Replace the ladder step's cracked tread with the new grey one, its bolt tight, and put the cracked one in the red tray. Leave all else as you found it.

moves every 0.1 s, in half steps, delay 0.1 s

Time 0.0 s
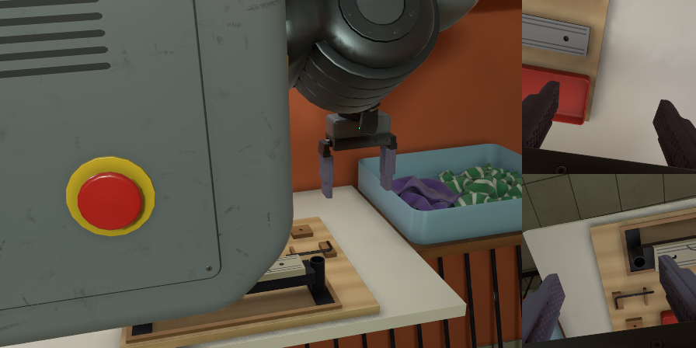C520 R535582442500600500402500482094e574466399 L413597480500600500402500482094e403567393

hold
R500498500
R500496500
R500490500e500490500 Le500492497
R500486500e500484503 L500502500e499486496
R500482500e500480503 Le499484496
R500478500e500478500 Le499482496
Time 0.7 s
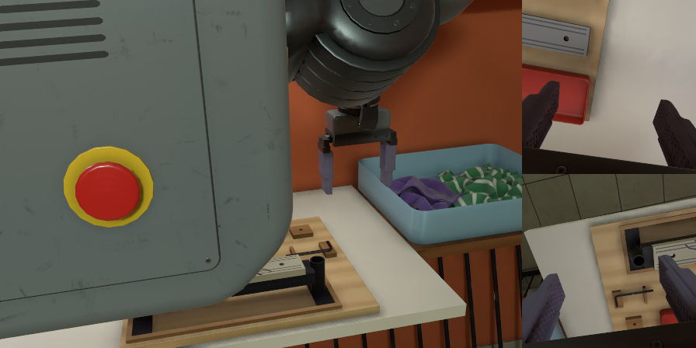C520 R535579442500600500402500482094e574462399 L413597480500600500402500482094e403564393

R500472500e500472500 Le499478496
R500470500e500468500 Le500474493
R500466500e500466500 Le500472493
R500464500e500464500 Le500468493
R500462500e500460500 Le498466494
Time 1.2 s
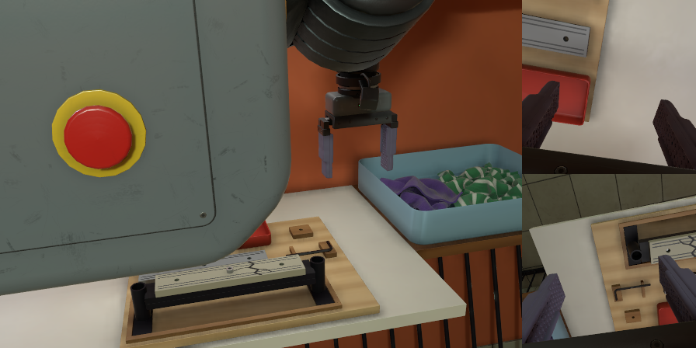C520 R535571442500600500402500482094e574454398 L413598480500600500402500482094e403557391

R500460500e500460500 Le499464496
R500458500e500460500 Le499464496
R500456500e500458500 Le499464496
R500456500e499458498 Le499462496
R500458500e500458500 Le500462497
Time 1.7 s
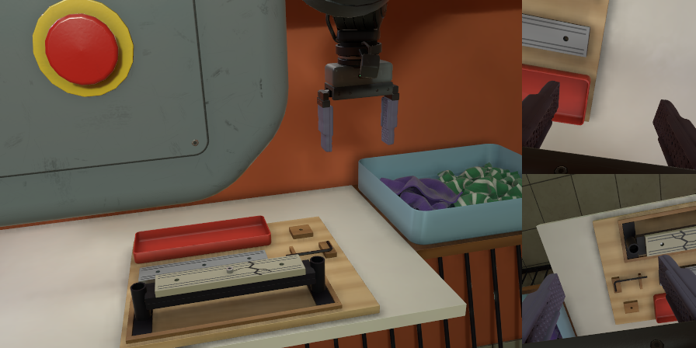C520 R535559442500600500402500482094e575442398 L413598480500600500402500482094e403546390

R500458500e500458500 Le499460498
R500460500e500458500 Le500458500
R500462500e500460503 Le501458502
R500464500e500462503 Le501458502
R500466500e500464503 Le500460503
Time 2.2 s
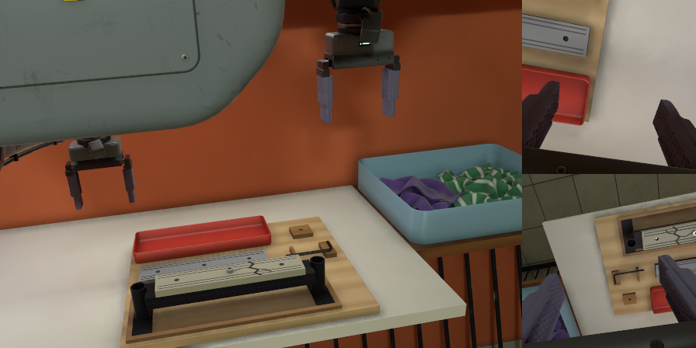C520 R535548442500600500402500482094e574431398 L413598480500600500402500482094e403535390

R500470500e500468500 L500498500e500464503
R500474500e500474500 Le500470503
R500478500e500478500 Le500476503
R500482500e500482500 Le501480502
R500486500e500486500
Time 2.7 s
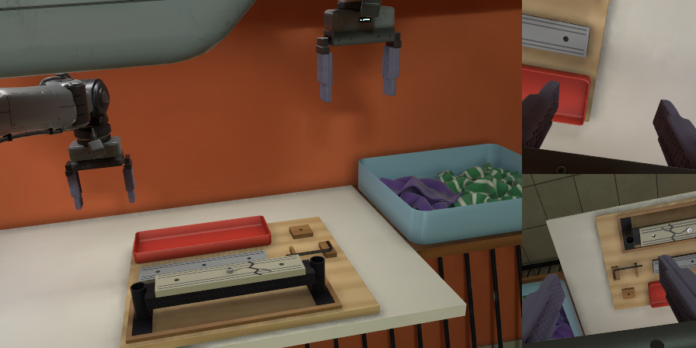C520 R535541442500600500402500482094e574424399 L413598480500600500402500482094e403527391

R500490500
hold
L500498500
hold
hold
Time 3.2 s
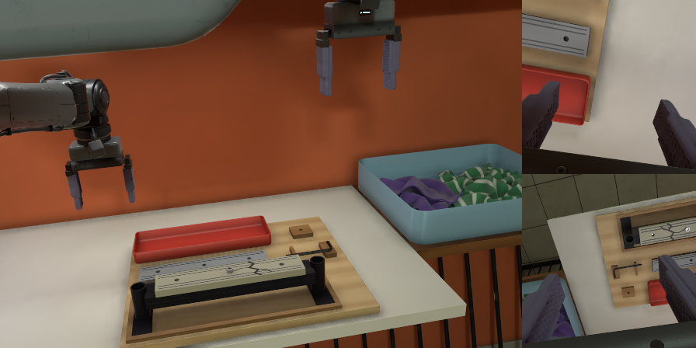C520 R535539442500600500402500482094e574423398 L413597480500600500402500482094e403526391

hold
R492508513515482511478
R484516526531464522500
R482518530539458523500
R484516532545458521500
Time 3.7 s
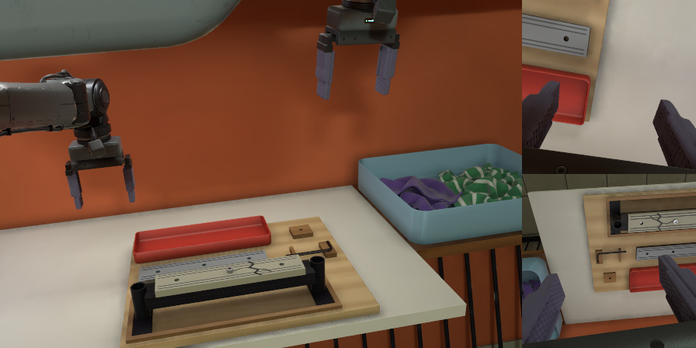C520 R532542446486597518408494461094e585430391 L413597480500600500402500482094e403526391

R488514534551460515500e565572433
R489512535556464509500e548560440
R493510538561470502500e533542451
R499510536564476496500e519532471
R510510535562484487500
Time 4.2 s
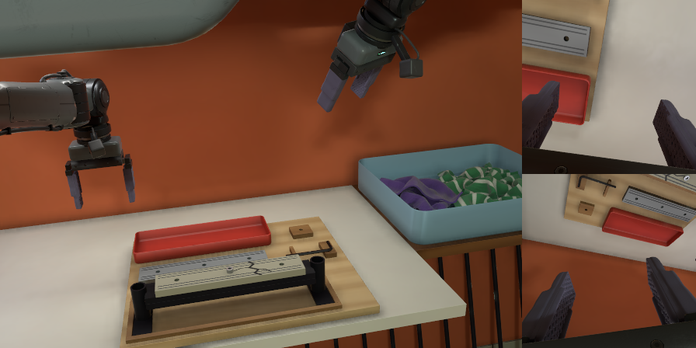C520 R530545456469576558426519436072e596446377 L413597480500600500402500482094e403525391

R520510530561494478500
R529514523555502470500
R536520516544510463500
R541528509533518456500
R546536501523524453500
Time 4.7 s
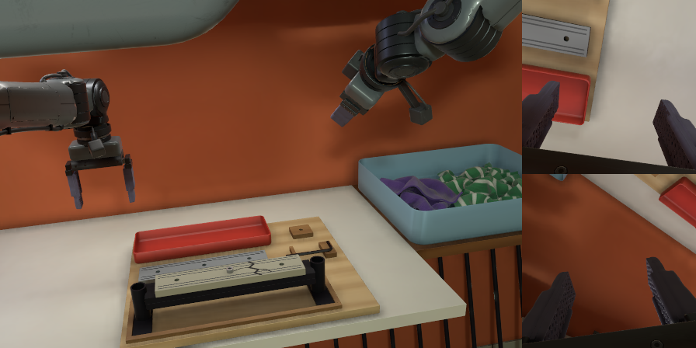C520 R538550462492550586438566456072e600469373 L413597480500600500402500482094e403525391

R546548489507526452500
R543556478493526453500
R535564470477524458500
R527572463464522462500
R515576457453514470500
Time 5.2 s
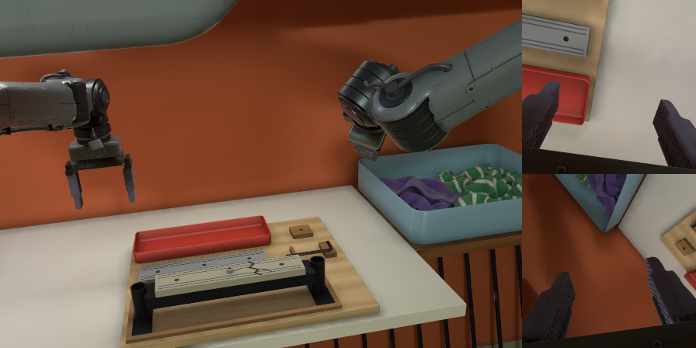C520 R547564456527553580459582460072e595498367 L413597480500600500402500482094e403525391

R502578452447508479500
R497558462456502487500
R489542468465498496500
R492536469470496500500
R493536470471496501500
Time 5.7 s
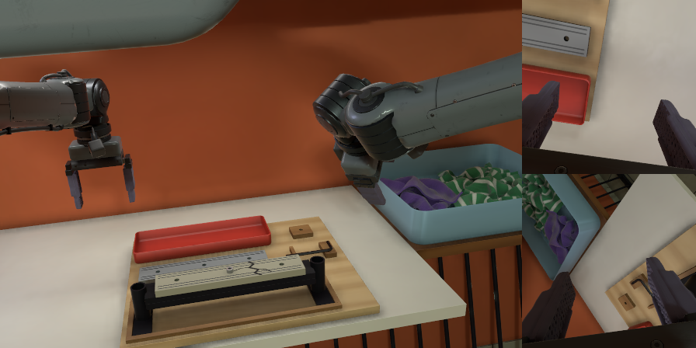C520 R546582445538578550467562429072e583520353 L413597480500600500402500482094e403525391

R487536472471492504500
R479536471468488506500
R472540466465488510500
R470538465465486513500
R463538463463480517500
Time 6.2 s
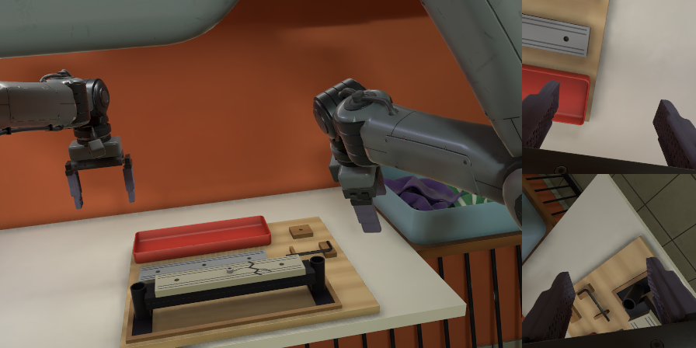C520 R540592436527593527473534410072e551542334 L413597480500600500402500482094e403525391

R454538461462476523500
R446536460463472527500
R444532461467470529500e371516520
R462520476478480521500e429506518
R486506491
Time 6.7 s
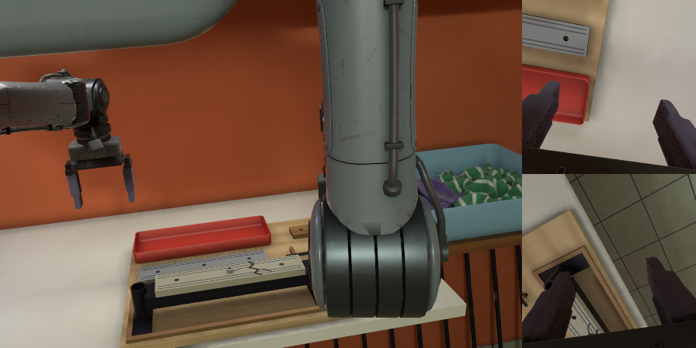C520 R527601426500600500491500400072e515549337 L413597480500600500402500482094e403525391

hold
hold
hold
hold
L500500497 B501500500
L501500494 B502499500
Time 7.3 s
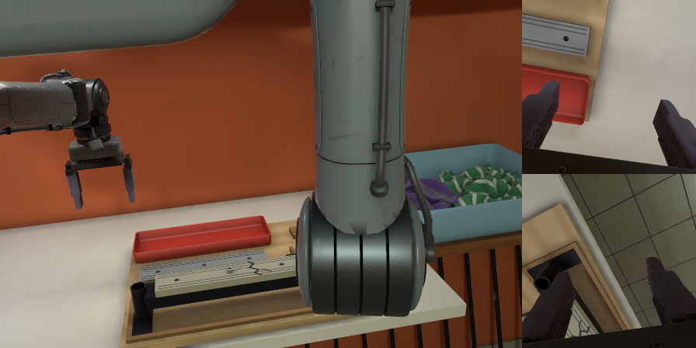C520 R527601426500600500492500400072e515549337 L413597480500600500402500482094e403526391

L500500493 B504499500
L500500490 B505499500
L497500490 B505499500
L499500488 B506499500
L501502484 B507499500
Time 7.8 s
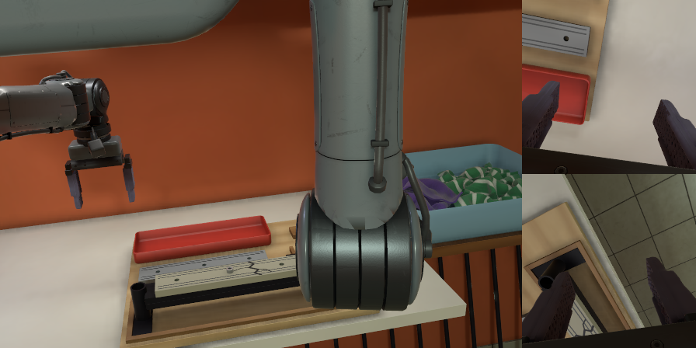C520 R528601429500600500492500400072e515549339 L413597480500600500402500482094e403529391

L499500486 B508498500
L499500481 B508498500
L500500480 B509498500
L499500478 B510498500
L499500478 B511498500
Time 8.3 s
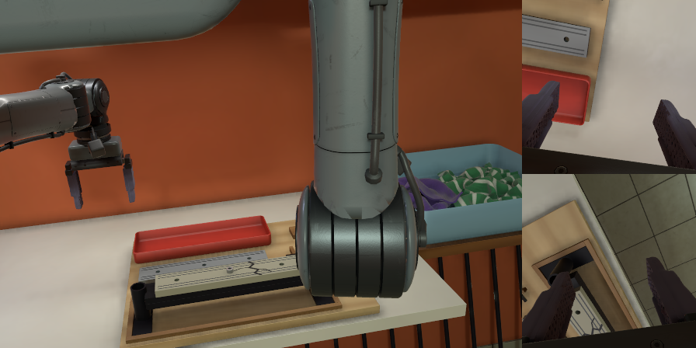C520 R528601433500600500492500400072e515549344 L413597479500600500402500482094e403534390

L500500476 B512498500
L501500474 B512497500
L500500473 B513497500
L502502472 B514497500
L497502472 B514497500
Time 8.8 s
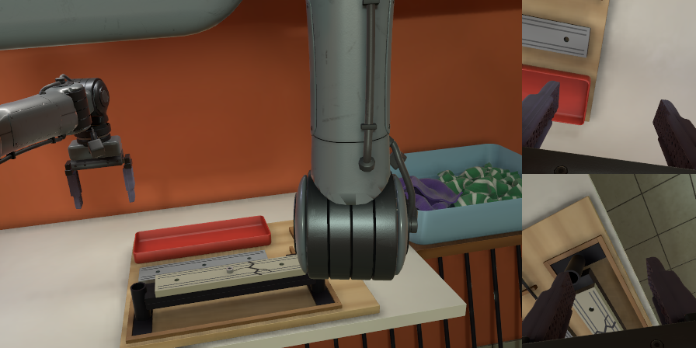C520 R528601440500600500492500400072e516549352 L413597479500600500402500482094e402539390

L499500471 B514497500
L501500467 B515497500
L501500467 B515497500
L499500468 B516497500
L500502466 B516497500
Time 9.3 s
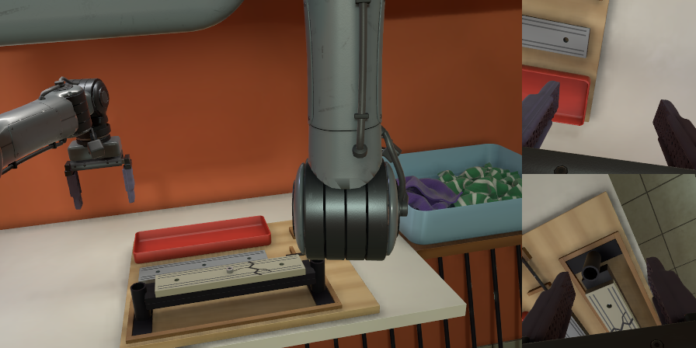C520 R528601448500600500492500400072e516549358 L413597479500600500402500482094e402542389

L498500467 B516496500
L500500466 B516496500
L501500464 B517496500
L498500467 B517497500
L498500467 B517497500
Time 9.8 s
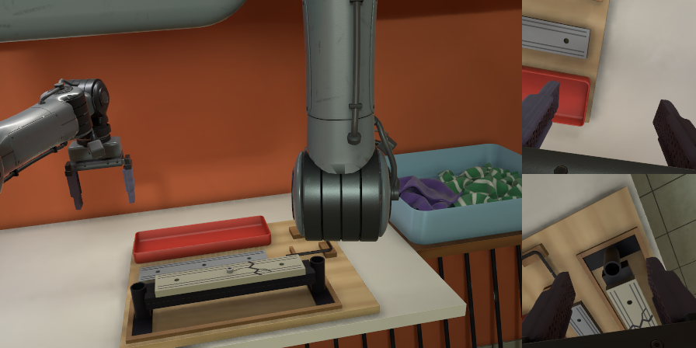C520 R528601458500600500492500400072e516549369 L413597479500600500402500482094e401547389

L500500466 B516497500
L502502466 B516496500
L500502466 B516496500
L498500467 B516497500
L498500467 B516497500
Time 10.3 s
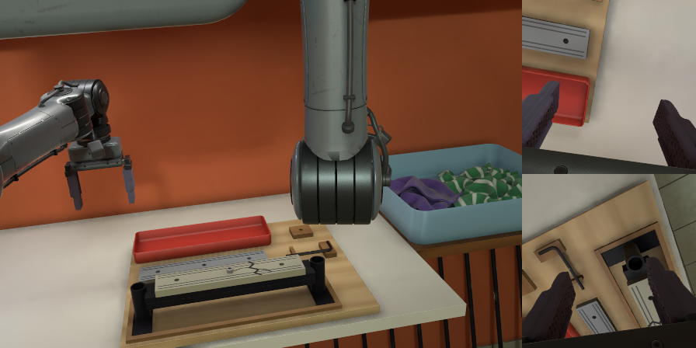C520 R529601467500600500492500400072e516549379 L413597479500600500402500482094e400549389

L499500468 B516497500
L502500469 B515497500
L500500470 B515497500
L499500468 B514497500
L500500473 B514497500
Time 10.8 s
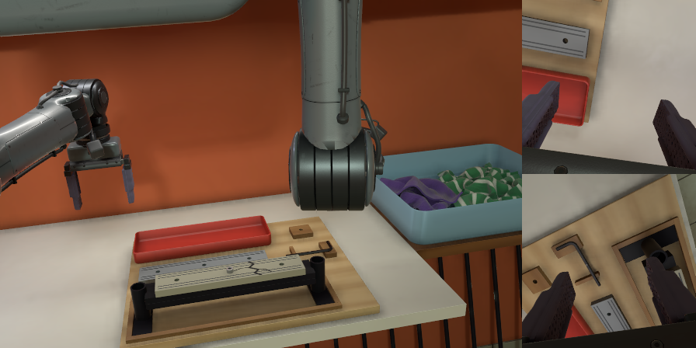C520 R529601476500600500492500400072e516549387 L413597479500600500402500482094e398551390

L500502473 B513497500
L500500476 B512497500
L501500474 B512497500
L500500476 B511498500
L499500478 B511498500
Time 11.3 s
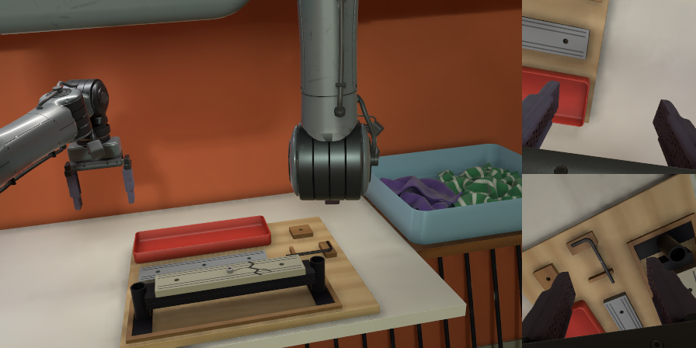C520 R529601482500600500492500400072e517549393 L413597479500600500402500482094e398551390

L499500478 B510498500
L500500483 B509498500
L501500484 B508498500
L499500486 B507498500
L501502487 B506499500
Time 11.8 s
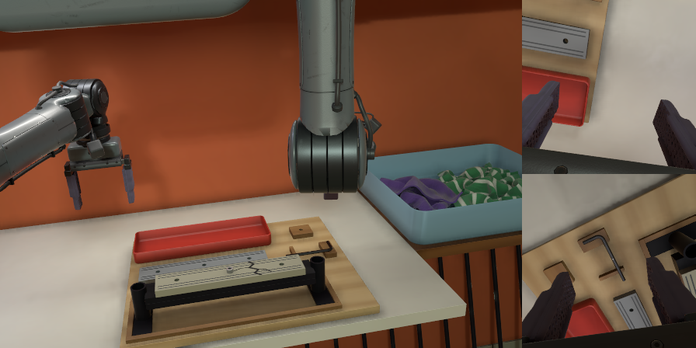C520 R529601488500600500492500400072e517549399 L413597479500600500402500482094e397551390

L499502488 B505499500
L499500491 B504499500
L500498493 B504499500
L501500494
L500500497 B502500500
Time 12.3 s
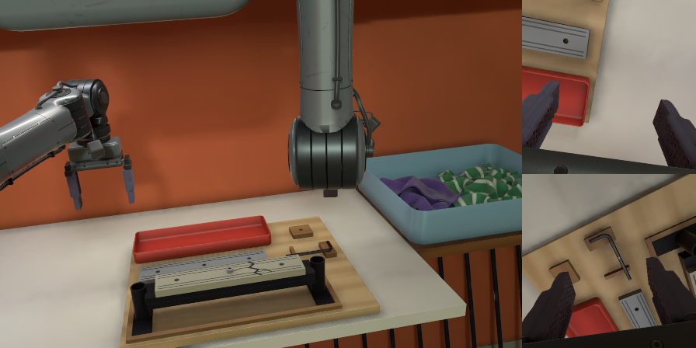C520 R529601491500600500492500400072e517549401 L413597479500600500402500482094e396551390

hold
L500500500
hold
hold
hold
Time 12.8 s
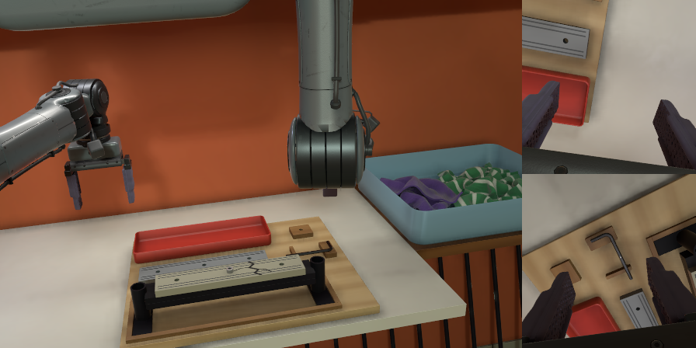C520 R529601491500600500492500400072e517549402 L413597479500600500402500482094e396551390

R501514502500486500500 L511502495500520500460
R501530504500472500500 L525506490500542500460
R501536504500466500500 L538510484500562500460
R501532504501468502500 L546510481500576500500
R501518502501480502500 L548510477500582500460
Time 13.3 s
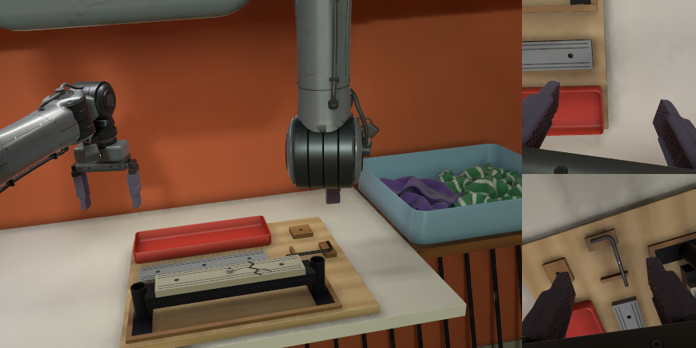C520 R529607492500600500512500401072e516549403 L419599476500600500402500519081e398551388

L548512477500584500460
L549512479500584500464
L551512478499582498500
L549512479499582498500
L549512479500582500500
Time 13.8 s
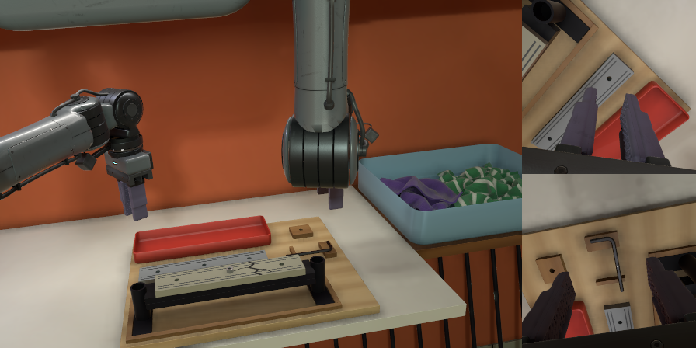C520 R529608492500600500518500402072e515549403 L433602470500600500445500584024e400550387

L547510480500582500500
L549510479500582500500
L551512478499582498500
L548512477499582498500
L549512479500582500500
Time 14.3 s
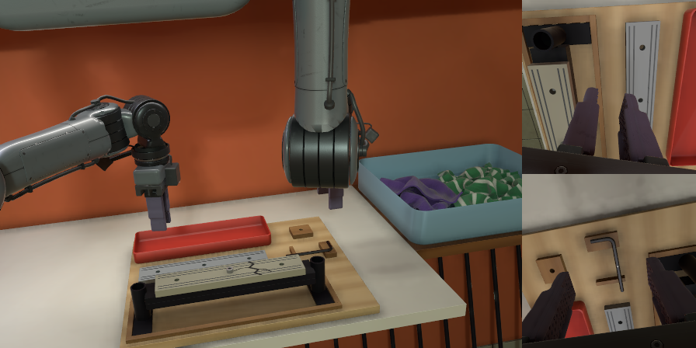C520 R530608492500600500518500402072e515549403 L446605463500600500522500598024e402551389

L547512480500582500500
L547512480499582498500
L549510479499582498500
L552512477500580500500
L556516474500576500500
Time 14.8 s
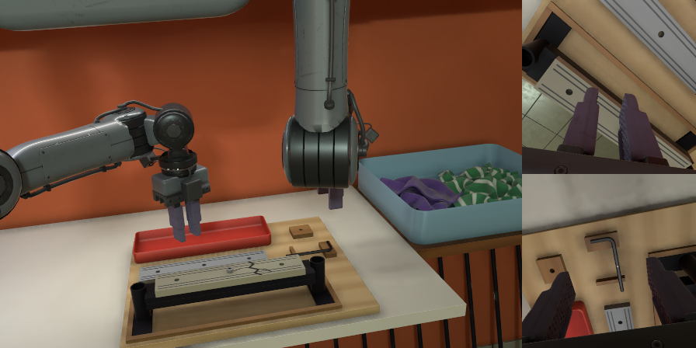C520 R530608492500600500518500402072e515549403 L460609457500600500585500553024e404551396

L558522475500566500500
L561524475499556498500
L552522477499540498500
L539518482499522498500
L522512489500510500500
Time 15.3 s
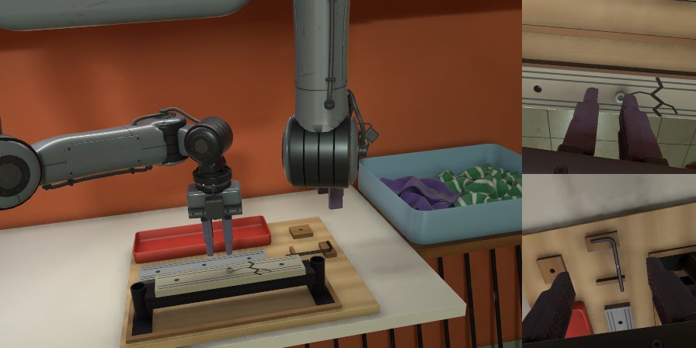C520 R530608492500600500518500402072e515549403 L475614450500600500600500503024e406550407

L509506496
L502502499
hold
hold
hold
L500504500500524500500
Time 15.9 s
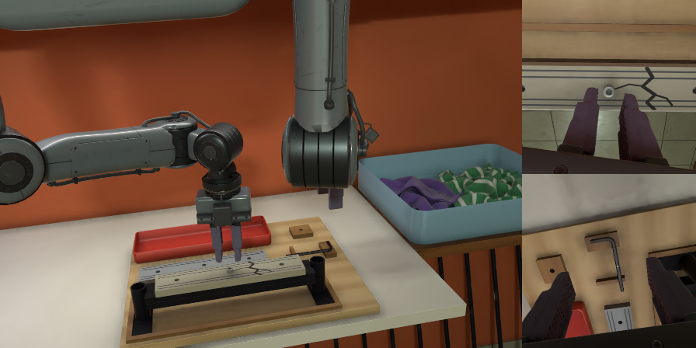C520 R530608492500600500518500402072e515549403 L477616449500600500600500500024e406550409

L500508500502552499500
L500510503502574499500
L500512503500586500500
L501514502499588498500
L500516500500582500500
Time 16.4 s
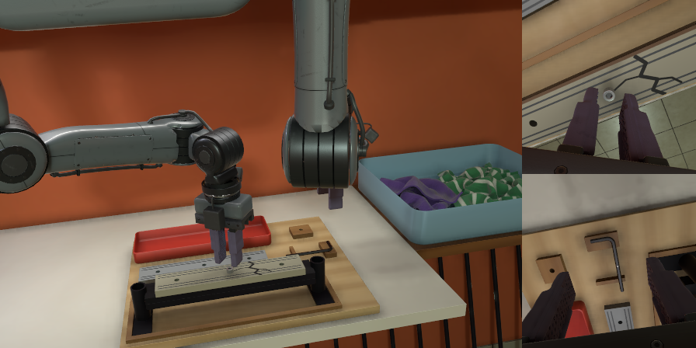C520 R529608492500600500518500402072e515549403 L477618450500600501582500443024e404547422

L496522501500560500500
L501524502499534498476
L500516500500516500500
L502504499500504500500
hold
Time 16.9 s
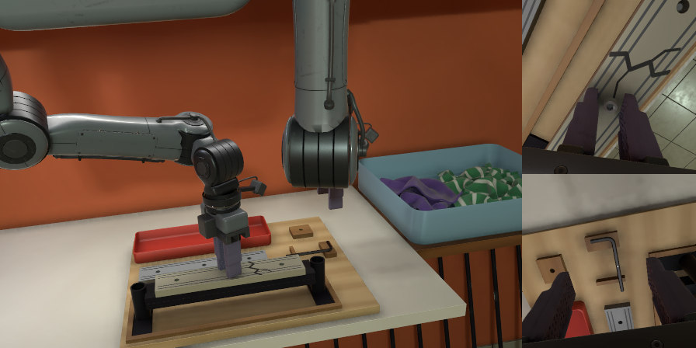C520 R530608492500600500518500402072e515549403 L477623450501600501553500415013e402544430

hold
hold
hold
L501498502e501494512
Le501486529
Le501480539
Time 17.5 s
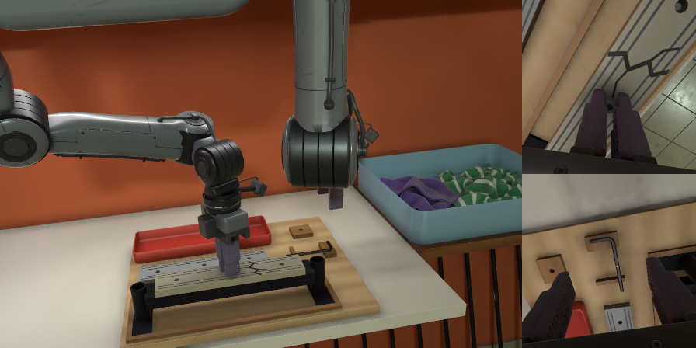C520 R529608492500600500518500402072e515549403 L477623450500600500554500416011e402542433

Le502478540
L501498502500468500500
L501498502500422500500
L501498502499396498500
L500498500499390498500
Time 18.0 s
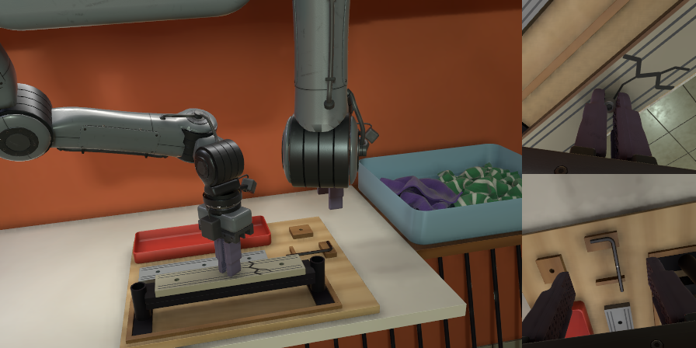C520 R529608492500600500518500402072e515549403 L477623450500600500587500451011e402543431

L500498500499390498500
L500498500499390498500
L500498500499390498500
L500498500499390498500
L500498500497392500500
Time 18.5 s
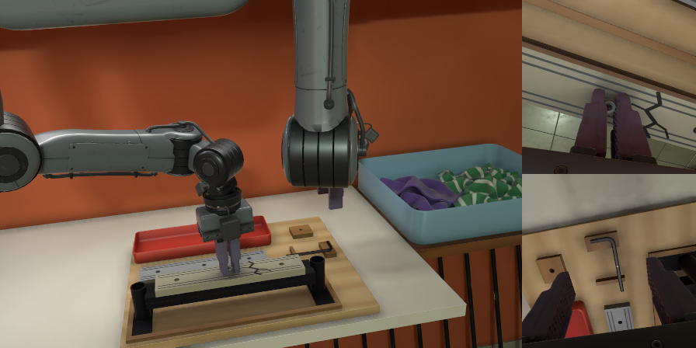C520 R530608492500600500518500402072e515549403 L477623450501600501586499551011e402549415

L500498500497392500500
L500498500500390500500
L500498500500390500500
L500498500499390498500
L500498500499390498500
